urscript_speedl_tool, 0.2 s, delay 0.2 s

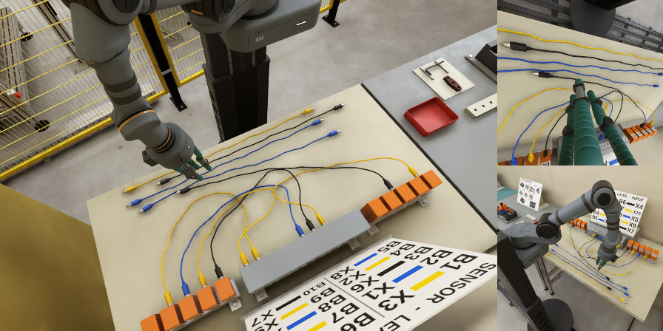R -168 731 356, 25 97 8, 17 -13 98, 30. Base. Camera 1683, -3 89 45, 100 4 0

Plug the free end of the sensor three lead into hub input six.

speedl(in_tool([0.010, -0.003, 0.007, 0.02, 0.00, 0.03]), a=5)
rq_move(195)
set_base([0.000, 0.000, 0.00])
